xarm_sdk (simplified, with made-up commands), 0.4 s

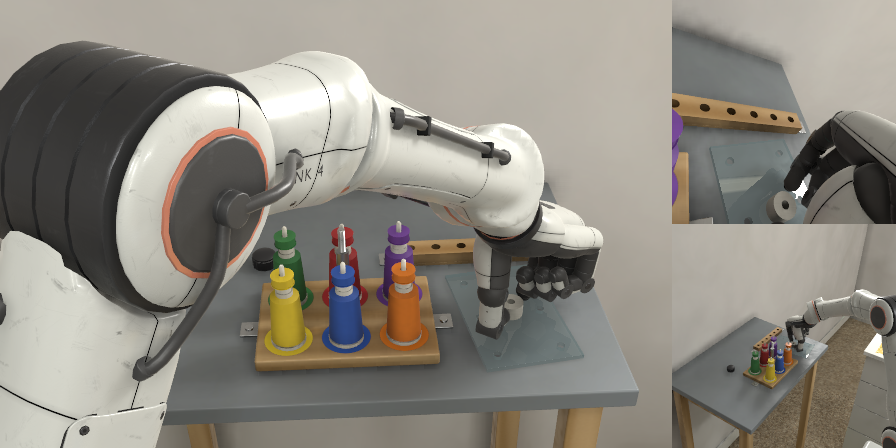R 652 -357 6, 1 -1 -100, 81 -59 1, 21, tips 24 37 154, 24 96 157, 9 62 105, -14 57 94, -30 55 84. Camera -87 -207 627, 83 6 -55, 4 -100 -5
arm.set_servo_cartesian([652.2, -357.2, 6.2, 179.4, 0.0, 53.9])
arm.set_gripper_position(130)
arm.move_thumb(24.0, 36.6, 154.4)
arm.move_index(24.3, 95.8, 156.8)
arm.move_middle(9.2, 61.6, 105.4)
arm.move_ring(-13.8, 57.1, 93.5)
arm.move_little(-29.9, 55.5, 84.3)

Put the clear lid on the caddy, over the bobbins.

arm.set_servo_cartesian([651.9, -356.7, 4.4, 179.3, 0.0, 53.9])
arm.set_gripper_position(92)
arm.move_thumb(24.0, 42.6, 154.4)
arm.move_index(24.3, 91.8, 156.8)
arm.move_middle(9.2, 61.6, 105.5)
arm.move_ring(-13.8, 57.1, 93.7)
arm.move_little(-29.6, 55.5, 84.3)
